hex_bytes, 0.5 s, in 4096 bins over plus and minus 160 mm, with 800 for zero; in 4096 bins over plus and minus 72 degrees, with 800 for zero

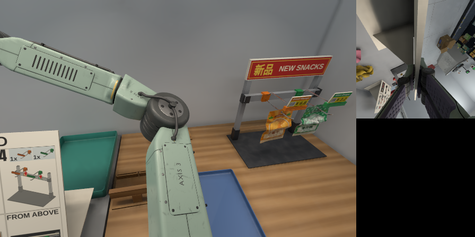R -499 213 212, -57 65 -49, 17 -49 -85, 3. Base. Head 9 33. Camera 1349, 0 55 84, 100 0 0

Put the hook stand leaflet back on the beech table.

7944FA2597EA7827BDFFF800800800800800
